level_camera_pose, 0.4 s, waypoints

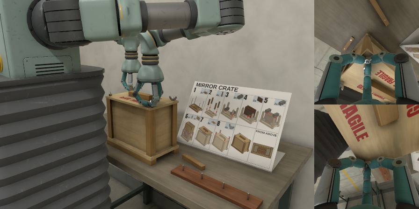R -25 233 839, -1 100 0, 99 0 -16, 9, tips 0 -14 132, 12 7 130, -8 6 131. L -117 234 1104, -1 100 0, 90 1 44, 10, tips 0 16 130, 10 -7 132, -11 -4 131. Base. Camera 1261, 0 26 97, 100 1 0
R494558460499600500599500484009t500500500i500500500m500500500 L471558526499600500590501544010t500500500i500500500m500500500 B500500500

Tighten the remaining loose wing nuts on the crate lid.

R494558460500600500539500408000t500507496i495497497m507494494 L471558527500600500582500443000t500498499i491507492m510502494
